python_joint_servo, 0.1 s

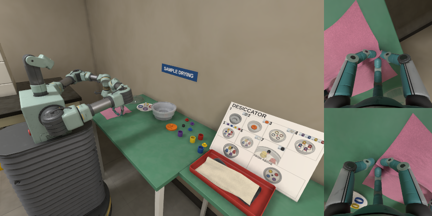R joints 98 3 -94 86 -123 117 132, 478 30 16, 1 -14 -99, -2 99 -14, 17, tips 0 -18 146, 13 8 146, -14 8 146. L joints 99 45 -95 109 -127 118 114, 471 254 14, 0 14 -99, -2 99 14, 10, tips 0 14 146, 13 -6 145, -9 -5 145. Torso joints 246. Base. Camera -6 -1020 616, 59 68 -44, 76 -65 3
right.servo_j([1.715, 0.058, -1.640, 1.499, -2.144, 2.042, 2.298])
right.gripper.move(0.017)
right.move_thumb(0.000, -0.018, 0.146)
right.move_index(0.013, 0.008, 0.146)
right.move_middle(-0.014, 0.008, 0.146)
left.servo_j([1.729, 0.790, -1.664, 1.902, -2.222, 2.064, 1.993])
left.gripper.move(0.010)
left.move_thumb(0.000, 0.014, 0.146)
left.move_index(0.013, -0.006, 0.145)
left.move_middle(-0.009, -0.005, 0.145)
torso.move(0.246)
base.move(0.000, 0.000, 0.000)

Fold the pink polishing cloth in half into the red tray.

right.servo_j([1.712, 0.057, -1.642, 1.497, -2.144, 2.041, 2.297])
right.gripper.move(0.026)
right.move_index(0.021, 0.012, 0.149)
right.move_middle(-0.019, 0.011, 0.148)
left.servo_j([1.725, 0.791, -1.666, 1.901, -2.226, 2.059, 1.994])
left.gripper.move(0.007)
left.move_thumb(0.000, 0.019, 0.145)
left.move_index(0.007, -0.004, 0.143)
left.move_middle(-0.004, -0.002, 0.141)
